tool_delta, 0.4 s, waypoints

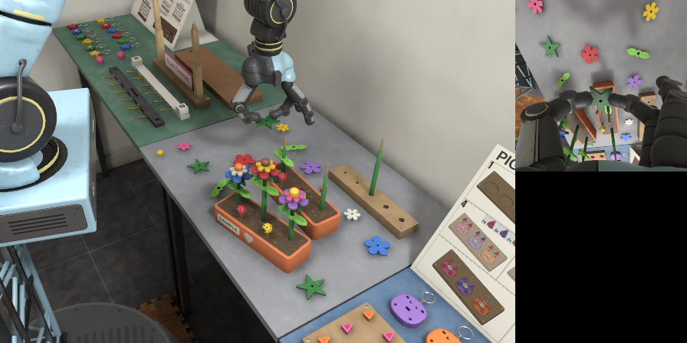R 30 635 986, 0 100 0, 94 0 34, 24, tips 0 -26 158, 30 101 173, 0 22 160, -30 100 173. Camera 794, 1 63 78, 100 -2 0

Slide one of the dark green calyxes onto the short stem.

R428518477501500511485t500504498i500500500m500495498r500500500
